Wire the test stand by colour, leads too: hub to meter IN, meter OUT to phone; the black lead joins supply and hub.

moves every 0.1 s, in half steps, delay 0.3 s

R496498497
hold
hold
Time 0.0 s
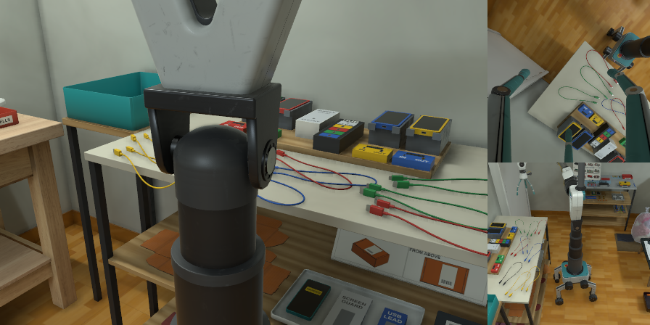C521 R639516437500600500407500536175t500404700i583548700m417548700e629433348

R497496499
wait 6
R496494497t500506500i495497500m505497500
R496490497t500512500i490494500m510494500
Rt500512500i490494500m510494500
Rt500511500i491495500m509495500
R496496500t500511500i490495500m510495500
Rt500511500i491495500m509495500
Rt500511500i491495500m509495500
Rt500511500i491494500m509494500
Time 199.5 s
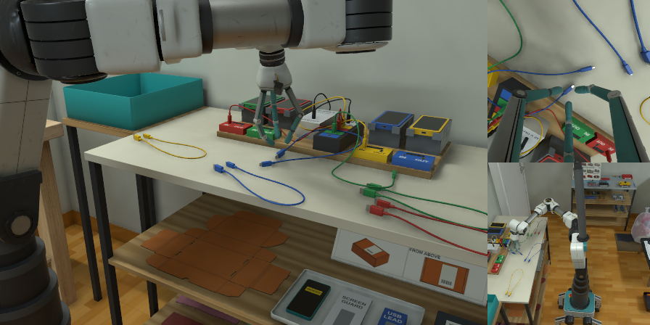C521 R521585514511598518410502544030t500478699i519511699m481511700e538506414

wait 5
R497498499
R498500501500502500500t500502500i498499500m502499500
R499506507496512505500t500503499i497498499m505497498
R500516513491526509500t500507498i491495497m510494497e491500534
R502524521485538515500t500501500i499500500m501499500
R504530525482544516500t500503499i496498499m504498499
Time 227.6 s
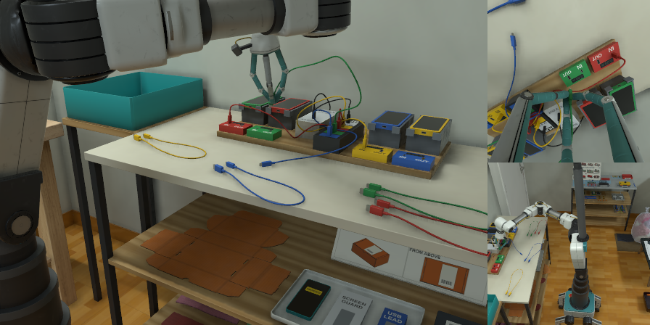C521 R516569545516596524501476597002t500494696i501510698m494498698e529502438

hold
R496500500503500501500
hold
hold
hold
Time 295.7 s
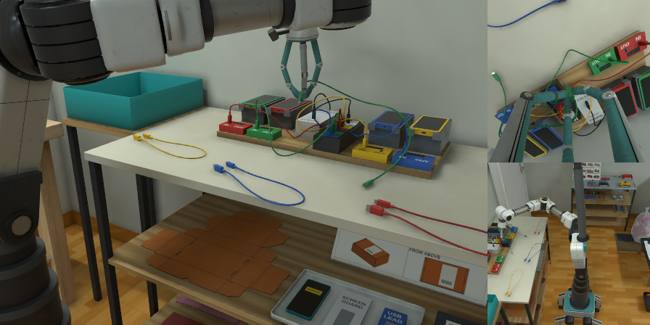C521 R532562533511598516503484599002t500494697i512505699m497499698e532499432

R466558525
R488542506
R496520500504498500500
hold
hold
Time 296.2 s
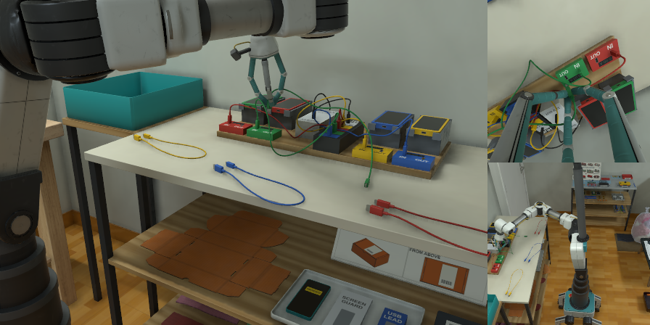C521 R517572547517595525502475597002t500494697i512505699m497499698e528504439

R497496499500500500500
hold
hold
R499506498510496497500
R502518495521492493500
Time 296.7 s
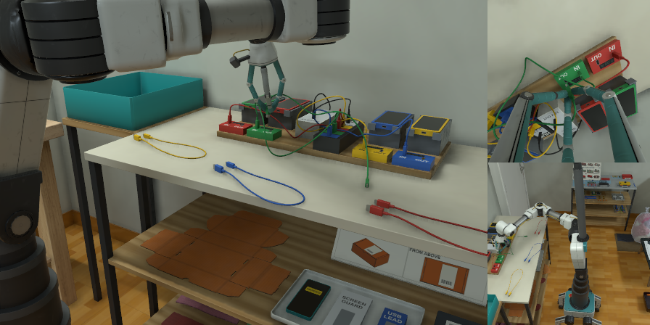C521 R517575547516595526502473596002t500494697i512505699m497499698e529506439

R502528490528488490500e530530441
R502530490530488489500
R500528491530488489500
R499528494527490491500
R499526494520492494500
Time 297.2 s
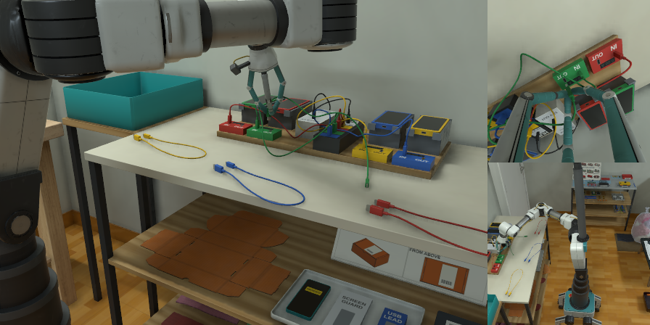C521 R518578547519590538496462592002t500494697i512505699m497499698e533510430

R496524497512494496500
R496516497
hold
R497500499502500499500
hold
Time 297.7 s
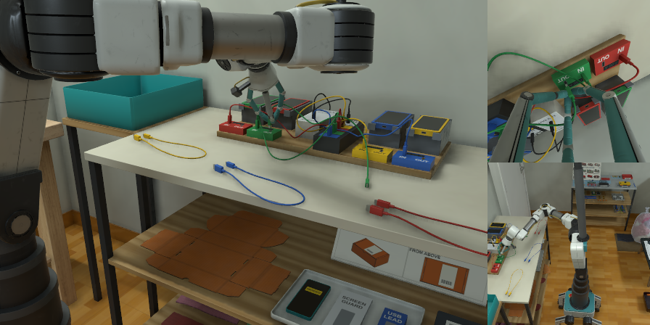C521 R518583547521582553487448585002t500494697i512505699m497499698e536517423

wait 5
R500498500
hold
R500498500
hold
hold
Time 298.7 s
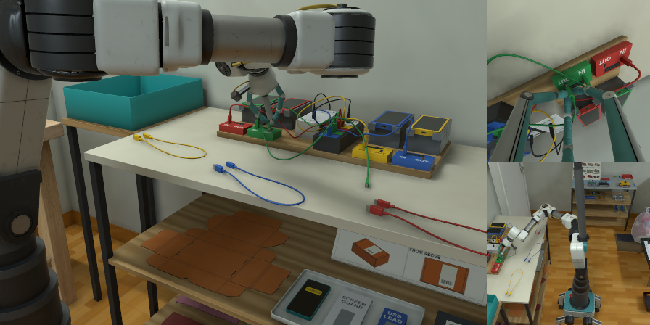C521 R518584547521582554487448584002t500494697i512505699m497499698e536517423

R497500499504504498500
R497502499505506497500
R497506499
R497506499
R497506499
R497508499
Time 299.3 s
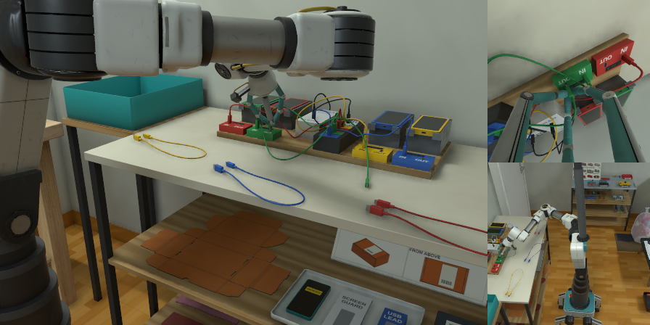C521 R519585547523580555488446584002t500494697i512505699m497499698e536518422

hold
hold
hold
R499508498
R499512498499498498500
R499514498499496498500
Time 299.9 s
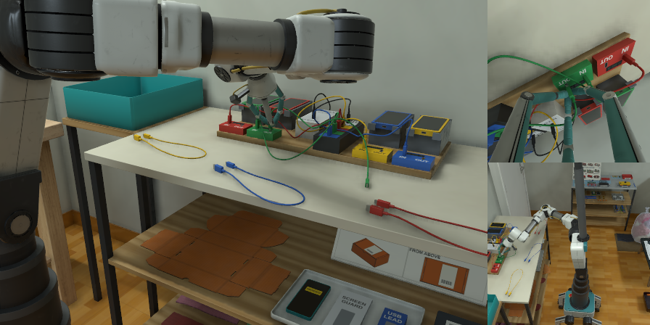C521 R519585547523580556489445583002t500495697i511506699m496500698e536519422

R496514497
R497514499498498501500
R497514499
hold
hold
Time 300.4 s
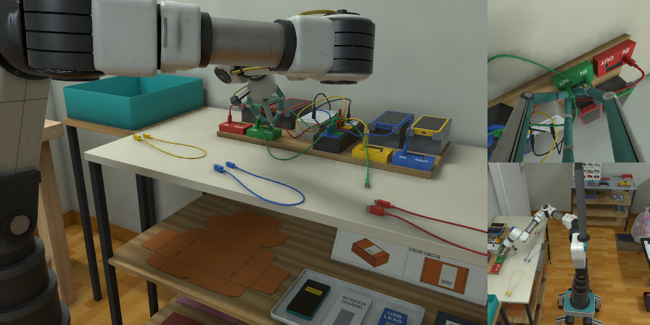C521 R519585547523579556487445583001t500495696i511507699m496501698e536520422

R499514498497492499500
R500514500497484499500
R502514499498480501500
R502514499498482501500
hold
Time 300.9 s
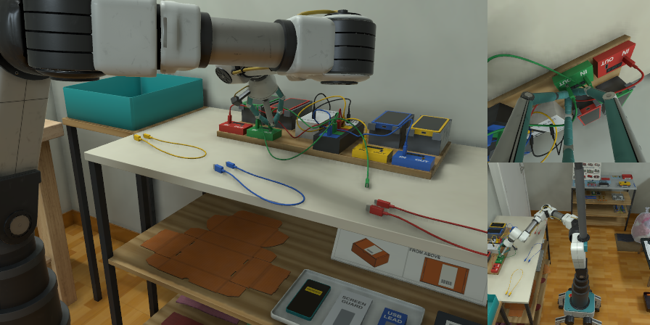C521 R519585547521579557483445582001t500496696i511507699m496501698e536519420

hold
R496514500497506499500e499498507
R495514498497514499500
R493512499498518501500
R494512501498520501500
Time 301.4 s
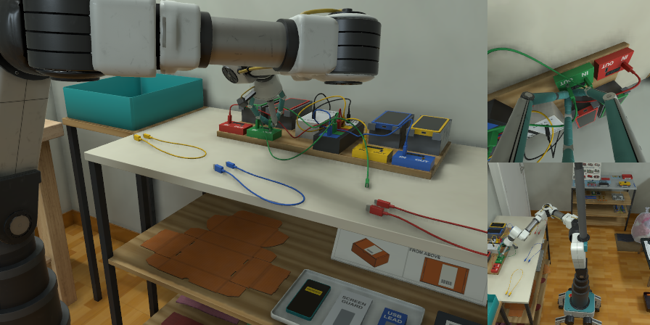C521 R519586547516579559478445580001t500496696i510508699m496501698e537519419

R494512501498520501500
R494512501497522499500
R494512501497520499500
R496512500498518501500
R496512500498512501500
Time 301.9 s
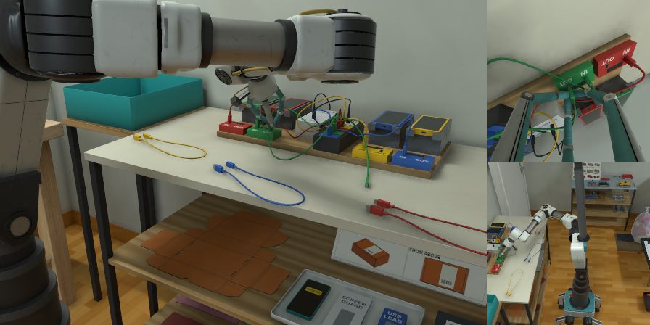C521 R519586547524579556488445583002t500496696i509510699m495500698e536519421

hold
R497512499497494499500
R499512498497484499500
R499510498498480501500
R500510500498482501500
